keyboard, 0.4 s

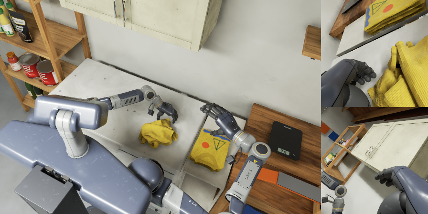R 241 829 610, -48 64 60, -40 -77 50, 96, tips 15 -12 123, 21 106 124, 4 107 125, -13 107 122, -28 104 102. L 98 1186 869, 0 100 0, -100 0 8, 72, tips 15 -4 124, 21 -91 125, 4 -91 125, -12 -92 122, -28 -93 108. Base. Camera 1211, 4 77 63, 100 -5 0

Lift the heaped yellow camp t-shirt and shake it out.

L> f2
